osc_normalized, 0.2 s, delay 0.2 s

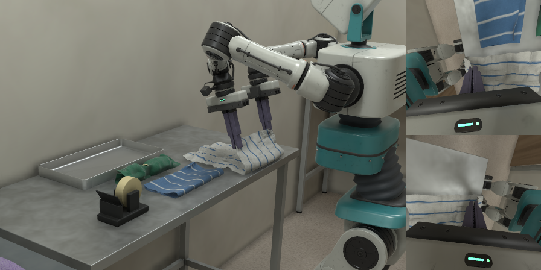R 395 -121 911, -29 4 -96, -96 2 29, 2. L 396 94 910, -29 -3 -96, 96 -2 -29, 3. Base. Camera -444 1627 1446, 51 -81 -28, -84 -54 3

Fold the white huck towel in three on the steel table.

[0.068, 0.005, -0.094, 0.000, 0.027, -0.001, 0.92, 0.066, 0.003, -0.096, -0.002, 0.027, 0.000, 0.91, 0.000, 0.000, 0.000]
